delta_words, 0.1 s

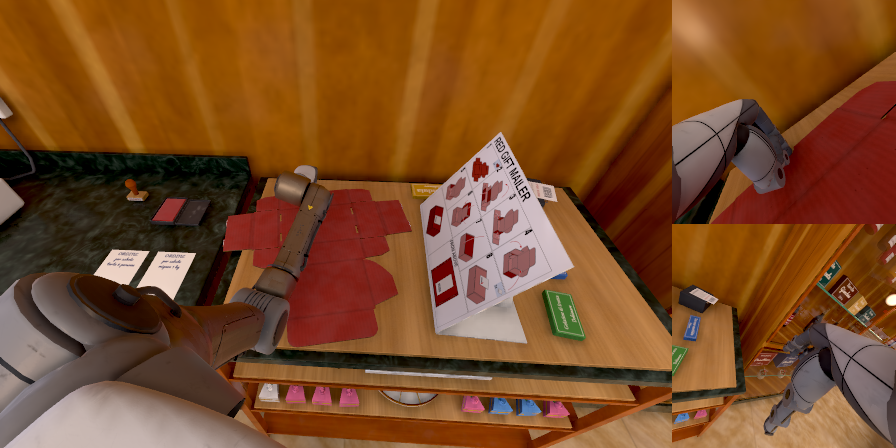R 651 299 96, 13 98 16, 61 -21 77, 104, tips 9 -10 133, 25 112 135, 6 113 135, -11 113 131. L -78 634 783, 4 93 36, -10 36 -93, 0, tips 23 -48 87, 18 -53 135, 7 -47 80, -10 -43 71. Base. Head 33 45. Camera 658, 0 71 71, 100 0 0

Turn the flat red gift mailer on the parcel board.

R right 0t500500500i500500500m500500500r500500500 L left 13 down 1 near 20 tipnear 2 cw 2t500500500i501503499m500500500r500500500 B500500500
